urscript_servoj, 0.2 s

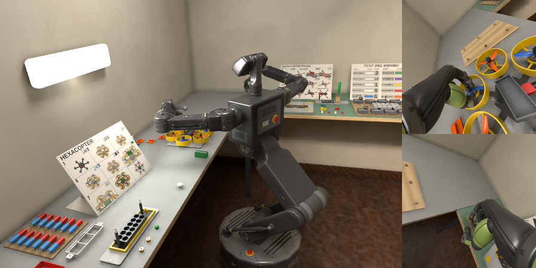R joints 92 86 -63 124 75 -92 54, 400 -394 1009, 1 0 -100, 94 -34 1, 11, tips 17 29 106, 18 65 108, 6 44 74, -10 40 66, -21 39 59. L joints 89 47 -88 91 100 -51 -17, 548 136 886, 4 -6 -100, -53 84 -7, 17, tips 15 -31 124, 24 -60 124, 6 -68 127, -10 -40 66, -22 -39 59. Torso joints 314. Base. Camera -920 1186 1590, 71 -59 -39, -66 -74 -8
servoj([1.6030, 1.5011, -1.1013, 2.1635, 1.3063, -1.6137, 0.9440]) # right
rq_move(227) # right
set_thumb([0.017, 0.029, 0.106]) # right
set_index([0.018, 0.065, 0.108]) # right
set_middle([0.006, 0.044, 0.074]) # right
set_ring([-0.010, 0.040, 0.066]) # right
set_little([-0.021, 0.039, 0.059]) # right
servoj([1.5537, 0.8121, -1.5385, 1.5902, 1.7489, -0.8967, -0.2960]) # left
rq_move(209) # left
set_thumb([0.015, -0.031, 0.124]) # left
set_index([0.024, -0.060, 0.124]) # left
set_middle([0.006, -0.068, 0.127]) # left
set_ring([-0.010, -0.040, 0.066]) # left
set_little([-0.022, -0.039, 0.059]) # left
set_torso([0.314])
set_base([0.000, 0.000, 0.0000])

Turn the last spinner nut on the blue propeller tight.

servoj([1.6023, 1.4999, -1.1018, 2.1628, 1.3055, -1.6139, 0.9443]) # right
set_index([0.017, 0.065, 0.108]) # right
set_middle([0.006, 0.044, 0.073]) # right
servoj([1.5547, 0.8093, -1.5401, 1.6079, 1.7381, -0.8977, -0.2739]) # left
rq_move(217) # left
set_index([0.024, -0.061, 0.125]) # left
set_middle([0.006, -0.061, 0.125]) # left
set_little([-0.021, -0.039, 0.060]) # left
set_base([0.000, 0.000, -0.0001])
